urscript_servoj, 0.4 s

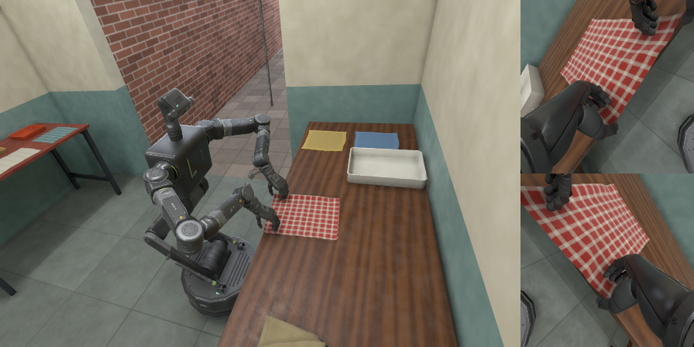R joints 79 41 -92 116 47 -72 61, 440 -104 19, -11 -10 -99, 93 33 -13, 42, tips 15 18 124, 21 74 125, 4 76 125, -13 76 122, -27 78 109. L joints 81 42 -95 119 47 -70 63, 428 108 19, -11 10 -99, -93 35 13, 42, tips 15 -18 124, 21 -74 125, 4 -76 125, -13 -76 122, -27 -78 109. Torso joints 253. Base. Camera 820 -955 986, -33 75 -58, 94 31 -13
servoj([1.3758, 0.7121, -1.6023, 2.0323, 0.8230, -1.2559, 1.0675]) # right
rq_move(144) # right
set_thumb([0.015, 0.018, 0.124]) # right
set_index([0.021, 0.074, 0.125]) # right
set_middle([0.004, 0.076, 0.125]) # right
set_ring([-0.013, 0.076, 0.122]) # right
set_little([-0.027, 0.078, 0.109]) # right
servoj([1.4163, 0.7383, -1.6621, 2.0777, 0.8215, -1.2277, 1.1023]) # left
rq_move(144) # left
set_thumb([0.015, -0.018, 0.124]) # left
set_index([0.021, -0.074, 0.125]) # left
set_middle([0.004, -0.076, 0.125]) # left
set_ring([-0.013, -0.076, 0.122]) # left
set_little([-0.027, -0.078, 0.109]) # left
set_torso([0.253])
set_base([0.000, 0.000, 0.0000])

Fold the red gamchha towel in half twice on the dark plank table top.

servoj([1.3740, 0.7145, -1.6027, 2.0341, 0.8218, -1.2531, 1.0673]) # right
rq_move(142) # right
set_index([0.021, 0.076, 0.126]) # right
servoj([1.4171, 0.7386, -1.6622, 2.0791, 0.8234, -1.2295, 1.1025]) # left
rq_move(142) # left
set_index([0.020, -0.076, 0.125]) # left
set_ring([-0.013, -0.075, 0.122]) # left
set_base([0.002, 0.000, 0.0000])
